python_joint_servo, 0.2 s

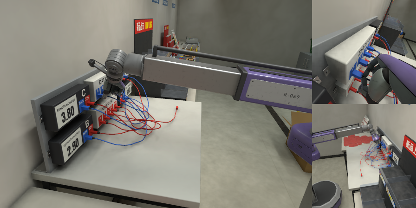R joints 21 96 286 -34 -76 101, 811 -402 1019, 40 -9 -91, -36 -93 -7, 0, tips 17 39 103, 20 53 102, 7 32 71, -8 28 66, -17 30 57. Torso joints 618. Base. Camera 772 468 1354, -19 -90 -39, -98 20 2
arm.servo_j([0.371, 1.680, 0.286, -0.601, -1.329, 1.759])
arm.gripper.move(0.000)
arm.move_thumb(0.017, 0.039, 0.103)
arm.move_index(0.020, 0.053, 0.102)
arm.move_middle(0.007, 0.032, 0.071)
arm.move_ring(-0.008, 0.028, 0.066)
arm.move_little(-0.017, 0.030, 0.057)
torso.move(0.618)
base.move(0.000, 0.000, 0.000)

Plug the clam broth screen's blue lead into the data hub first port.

arm.servo_j([0.371, 1.681, 0.285, -0.599, -1.328, 1.750])
arm.gripper.move(0.001)
arm.move_thumb(0.019, 0.052, 0.095)
arm.move_index(0.023, 0.040, 0.093)
arm.move_ring(-0.008, 0.029, 0.064)
arm.move_little(-0.016, 0.031, 0.057)
